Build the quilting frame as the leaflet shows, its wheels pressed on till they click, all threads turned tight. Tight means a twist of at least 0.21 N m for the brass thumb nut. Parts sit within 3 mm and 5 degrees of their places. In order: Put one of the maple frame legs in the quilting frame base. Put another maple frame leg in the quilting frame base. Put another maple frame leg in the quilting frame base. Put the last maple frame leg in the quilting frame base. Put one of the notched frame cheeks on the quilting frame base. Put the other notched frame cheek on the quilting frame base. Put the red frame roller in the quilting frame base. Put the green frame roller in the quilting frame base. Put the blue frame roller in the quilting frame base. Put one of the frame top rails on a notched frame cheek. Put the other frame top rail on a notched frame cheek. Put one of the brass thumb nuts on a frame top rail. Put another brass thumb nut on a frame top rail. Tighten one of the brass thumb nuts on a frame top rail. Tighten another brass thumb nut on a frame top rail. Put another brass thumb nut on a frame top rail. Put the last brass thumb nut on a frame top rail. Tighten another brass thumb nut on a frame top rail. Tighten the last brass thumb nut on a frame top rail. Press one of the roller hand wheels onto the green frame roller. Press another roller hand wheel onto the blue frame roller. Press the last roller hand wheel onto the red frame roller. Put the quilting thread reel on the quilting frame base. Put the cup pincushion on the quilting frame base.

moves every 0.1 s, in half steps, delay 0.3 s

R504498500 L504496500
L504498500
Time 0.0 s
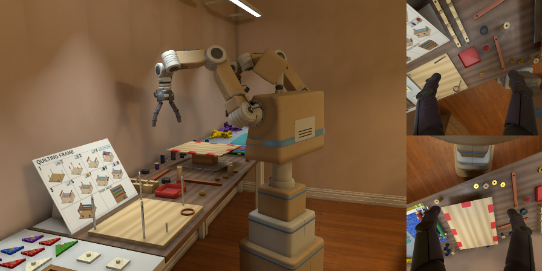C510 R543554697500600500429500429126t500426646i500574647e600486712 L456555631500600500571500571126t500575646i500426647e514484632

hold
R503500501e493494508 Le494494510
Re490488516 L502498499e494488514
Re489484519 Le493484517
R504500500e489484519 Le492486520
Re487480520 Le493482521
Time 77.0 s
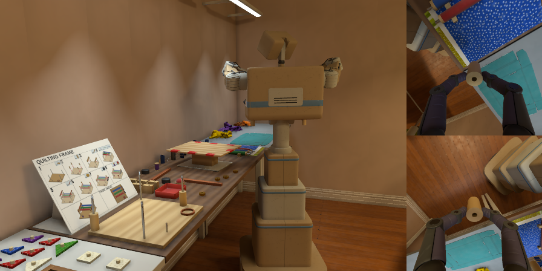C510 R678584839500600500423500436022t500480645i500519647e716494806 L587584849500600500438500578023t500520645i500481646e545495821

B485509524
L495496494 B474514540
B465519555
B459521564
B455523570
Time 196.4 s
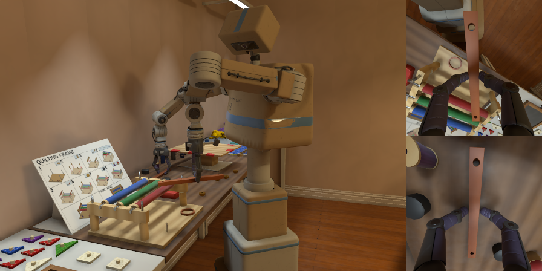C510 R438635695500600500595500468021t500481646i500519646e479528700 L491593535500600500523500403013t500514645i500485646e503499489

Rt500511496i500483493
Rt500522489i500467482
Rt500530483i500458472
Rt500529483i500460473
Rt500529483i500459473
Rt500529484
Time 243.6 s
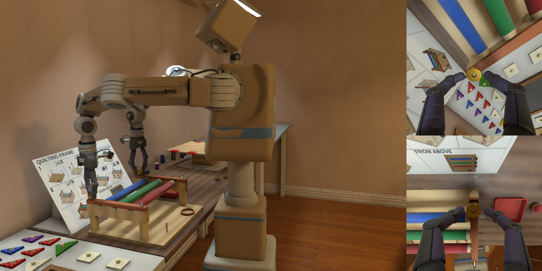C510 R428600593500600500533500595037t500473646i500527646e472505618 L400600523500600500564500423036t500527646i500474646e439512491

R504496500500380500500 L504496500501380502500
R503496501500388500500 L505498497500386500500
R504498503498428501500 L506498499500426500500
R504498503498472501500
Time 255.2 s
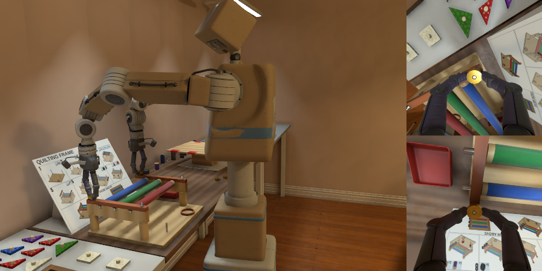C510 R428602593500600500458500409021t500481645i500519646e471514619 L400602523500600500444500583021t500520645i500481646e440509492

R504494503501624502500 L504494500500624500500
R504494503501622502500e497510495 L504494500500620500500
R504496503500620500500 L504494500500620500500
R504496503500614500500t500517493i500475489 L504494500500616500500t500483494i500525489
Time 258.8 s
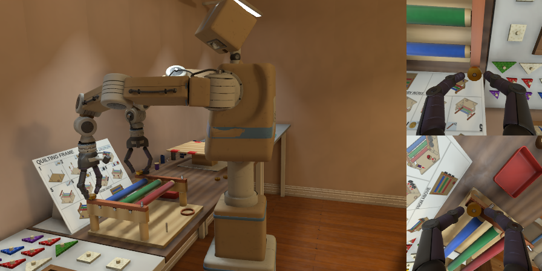C510 R428600593500600500594500535037t500473645i500527646e472506618 L400600524500600500481500402036t500527646i500474646e439512491

R505498502498380501500e499504498 L506498499500380500500e503500505
R504498500498378501500e502504499 L506498499501378502500e502500504
R503498501500380500500 L504496500501380502500e503504505
R503498501500380500500e500494487 L504496500500380500500
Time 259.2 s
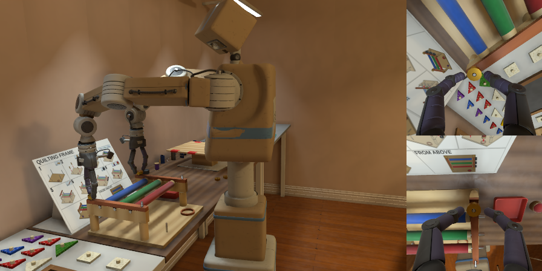C510 R428600593500600500533500594037t500473645i500527646e472505618 L400600523500600500563500422036t500527646i500474646e439513491

R503496501501380502500 L504498500500380500500e502518513
R505498502500388500500t500500501 L506500499500388500500
R504494503500430500500 L504492500500430500500
R504498500500472500500 L506498499500472500500
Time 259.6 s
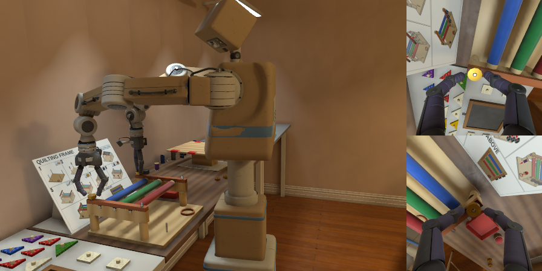C510 R428601593500600500449500586037t500473645i500527646e472503617 L400601524500600500600500498036t500527646i500474646e439513491

R504498500 L506498499
hold
R504496503
R504498503t500501499
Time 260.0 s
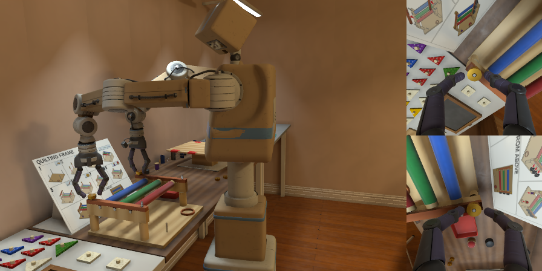C510 R428600593500600500418500557037t500473646i500527646e473501615 L400600524500600500592500540036t500527646i500474646e439515491

R504504503t500507498i500492498 L504504500t500494499i500509498
R503510501t500505500i500496500 L506508499t500496500i500504500
Ri500496501 L506506499t500496501i500504501
Rt500498501i500498501 Lt500497501i500499501
Ri500496501 Lt500499500
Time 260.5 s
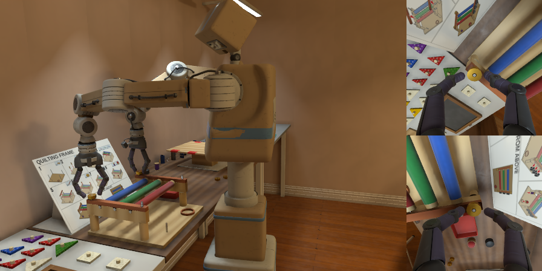C510 R428601593500600500418500558034t500475646i500526646e473501616 L399601523500600500592500539033t500526645i500475646e439516491

Rt500505498i500494498 Lt500492497i500513496
Rt500515495i500483493 Lt500484493i500525490
Rt500523492i500472487
Rt500524490i500469484 Lt500483493i500523490
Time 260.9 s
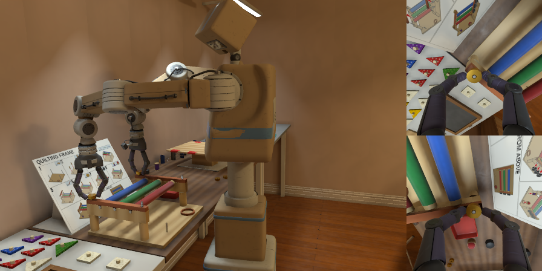C510 R428602593500600500418500558028t500476646i500521647e472502615 L400602523500600500592500539027t500522646i500478646e439516491

R503498501498508501500i500469484 L506496499500508500500i500524490
R503498501498548501500 L506496499500548500500t500483493
R503496501500592500500 L504496500500592500500t500482493i500525489
R503496501500616500500 L504496500500616500500i500526489e503478510
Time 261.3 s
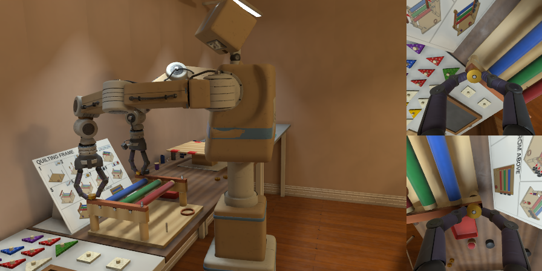C510 R428602593500600500418500558021t500480645i500518645e472502615 L400602523500600500592500539022t500520645i500481646e439516491

R503496501500622500500 L506496499500622500500t500480492i500529487
R503496501500624500500 L506496499500622500500t500478490i500532484
R503496501500624500500 L504496500500622500500
R503496501501624502500 L504496500500624500500
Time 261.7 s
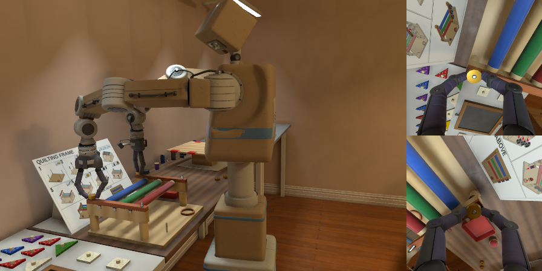C510 R428602593500600500459500591021t500480645i500518645e472505617 L400602523500600500599500487022t500520645i500481646e439514491

R504496503501622502500 L504496500498624501500
R504496503500620500500 L504496500498620501500e501498511
R504496503500622500500e499512494 L504496500500620500500
R504496503500620500500e501504493 L504496500500620500500e503506505
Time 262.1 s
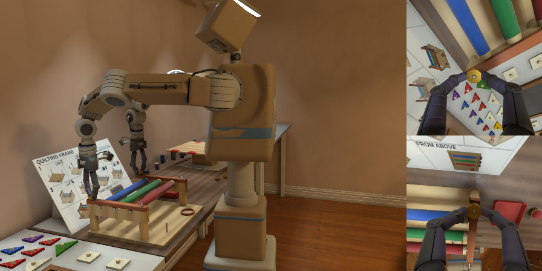C510 R428602593500600500545500590021t500481645i500518645e472511619 L400602523500600500553500415021t500519645i500481646e439509491

R504496503500622500500e500502491 L504496500498622501500e501510506
R502496504500624500500 L506496499498622501500
R504496503500624500500e500502491 L506496499497624499500e501504511
R504496503500620500500e498494492 L504496500499620498500
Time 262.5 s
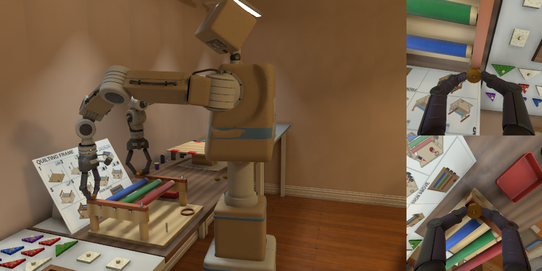C510 R428602593500600500597500525021t500481645i500518645e471513619 L400602523500600500470500405021t500519645i500481646e440508492

R504496503500622500500 L504496500500622500500e502504508
R504496503500620500500e499502494 L506496499500620500500e498510505
R504496503500624500500e499500494 L506496499500622500500e498510505
R504496503500624500500e500500491 L504496500500624500500e503508507
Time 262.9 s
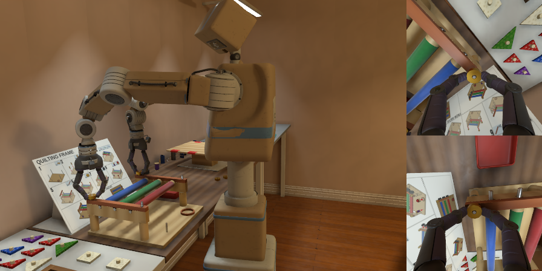C510 R428602593500600500581500441021t500481645i500519646e471513619 L400602523500600500407500462021t500519645i500481646e440508492

R504496503500622500500e498500492 L504494500498622501500
R504496503500620500500 L506494499498620501500e500500509
R505496502500622500500e499504494 L506496499500622500500e500506504
R505496502500622500500e499500494 L504496500502622499500e499508503
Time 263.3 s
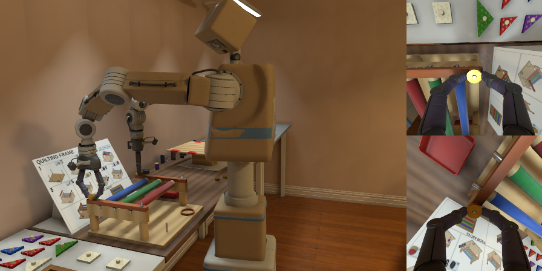C510 R428602593500600500506500400021t500481645i500519646e471513619 L400602523500600500411500547021t500519645i500481646e440509492

R504496503500620500500e499500494 L504494500500622500500e500504509
R504496503500622500500e498502492 L504494500500622500500e500506509
R504496503500624500500e498502492 L504494500500622500500
R503494501501620502500 L504494500500620500500
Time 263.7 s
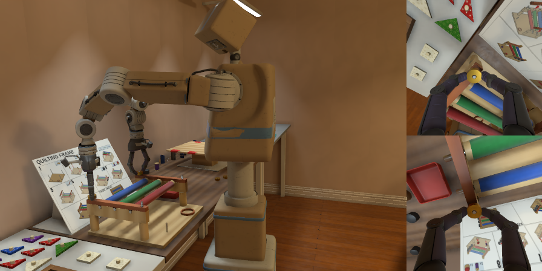C510 R428602593500600500429500430021t500481645i500519646e471513619 L400602523500600500478500597021t500519645i500481646e440508492

R503494501501614502500t500517493i500476489 L504494500500616500500t500483494i500525489
R504496503500576500500t500506498i500491497 L504494500500576500500t500494498i500509497
Rt500499500i500501500 Lt500501500i500499500
Rt500497500i500503500 Lt500503500i500497500
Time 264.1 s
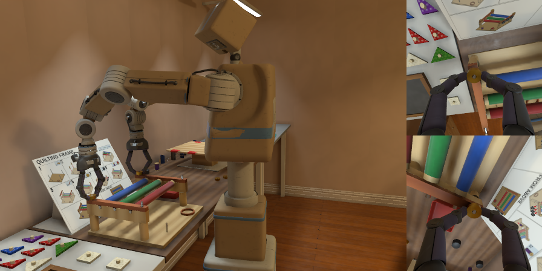C510 R428602593500600500400500509021t500481645i500518645e471514619 L400602523500600500560500580021t500519645i500481646e440507493

Rt500496500i500505500 Lt500505500i500496500
L504496500500500500500
Lt500502500
Rt500499500i500503501 L504498498t500501500i500498500
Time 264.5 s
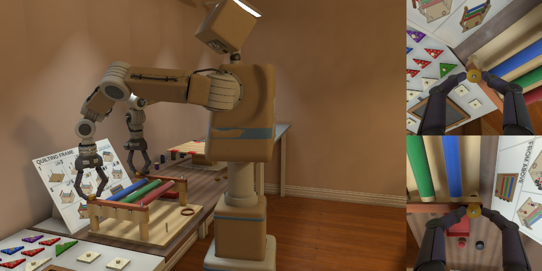C510 R428602593500600500409500541026t500478646i500520646e471516619 L400602523500600500583500556026t500521646i500479646e440505493

R504496500500496500500t500499500 L504496498500496500500t500501500i500498500
R506490499500478500500t500499500 L504490500500476500500t500502500
R505484502499452503500t500499500i500502500 L504484500500452500500
R505488502498422501500t500499500 L504488500501422502500i500499500
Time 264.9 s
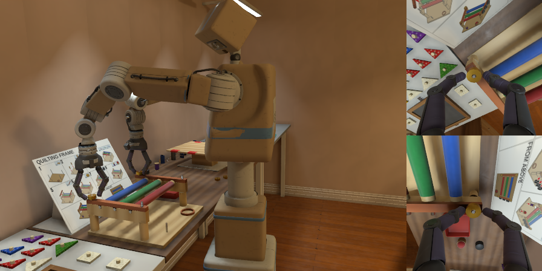C510 R428602593500600500409500541033t500475646i500524646e471516619 L400602523500600500583500556033t500525646i500475646e440505493

R505494502500400500500 L504494500500400500500
R504496500500390500500e499476489 L504498498500388500500
R504498500500386500500 L504498500500386500500
R505496502500386500500 L504498500500386500500
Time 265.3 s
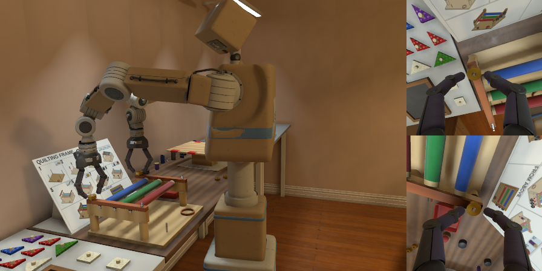C510 R428601593500600500400500501036t500473646i500526646e471513620 L400600524500600500553500585036t500527646i500474646e440505492

R505496502500386500500 L504496500500386500500
R505498502500386500500 L506496499498386501500
R504498500500386500500 L506498499498386501500e501514511
R504498500500384500500e499496494 L504498500500384500500
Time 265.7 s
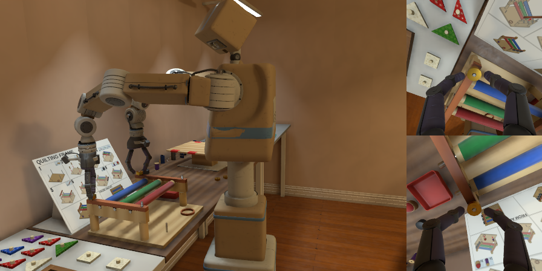C510 R428600593500600500431500428037t500473646i500526646e472508619 L400600523500600500475500597036t500527646i500474646e439510491

R503496501500384500500e498506496 L504496500500384500500e500504513
R504496503500388500500e499508498 L504496500500388500500e502500513
R505498502500386500500e498506496 L505496502500388500500e501500511
R505498502500386500500e499502494 L506498499500386500500
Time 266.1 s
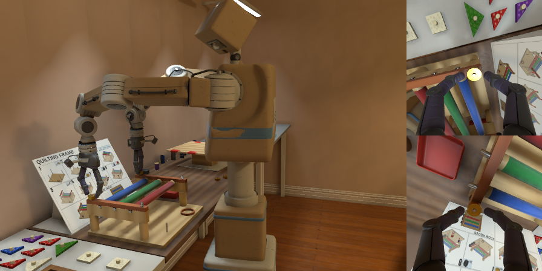C510 R428600593500600500506500400037t500473646i500527646e472505618 L400600523500600500412500547036t500527646i500474646e439513491

R503498501500388500500e498506496 L505498497500386500500e500504509
R503496501500384500500 L506498499500384500500
R504498500500386500500e500504496 L504496500500386500500e501498511
R504496500500386500500e498508496 L506496499500386500500
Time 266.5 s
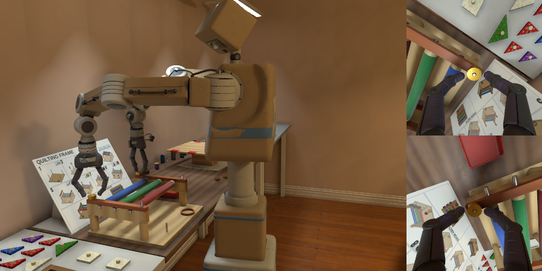C510 R428600593500600500577500436037t500473646i500527646e472505618 L400600523500600500405500468036t500527646i500474646e439513491

R505498502500386500500 L504496500500386500500e504500509
R504498503498386501500e499502498 L504496500500386500500
R504498500500384500500e498508496 L504496500500384500500e501502511
R503496501500388500500e498508496 L506498499500386500500e499500507
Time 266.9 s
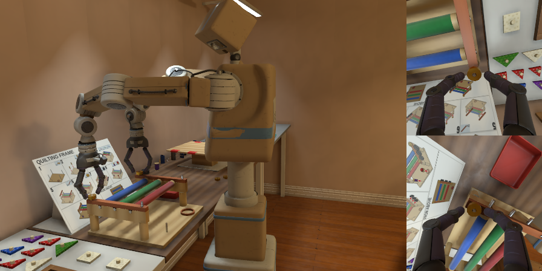C510 R428600593500600500599500512037t500473646i500527646e472506618 L400600523500600500458500409036t500527646i500474646e439512491

R504498500500392500500e499506494 L506498499500392500500
R503496501498432501500 L504496498498432501500
hold
R504498503501496502500 L507498501500496500500
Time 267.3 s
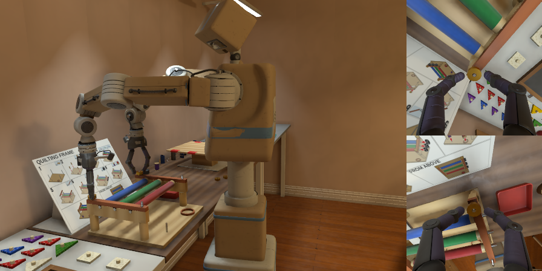C510 R428600593500600500560500580037t500473646i500527646e472506617 L400601523500600500538500407036t500527646i500474646e439512491

R505498502
R505496502500500500500
L504496498
hold
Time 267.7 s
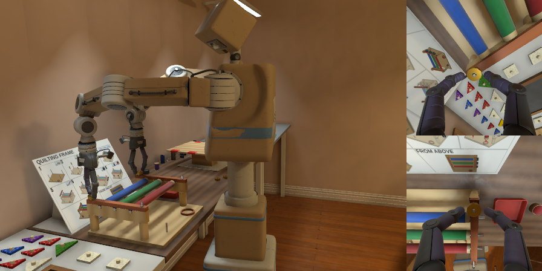C510 R428600593500600500541500591037t500473646i500527646e472505618 L400600524500600500556500417036t500527646i500474646e439513491

hold
R504506500i500499500 L504504500
R504510500t500507498i500489497 L504508500t500493498i500511497
R504508500t500504500i500496500 L504506500t500496500i500504500
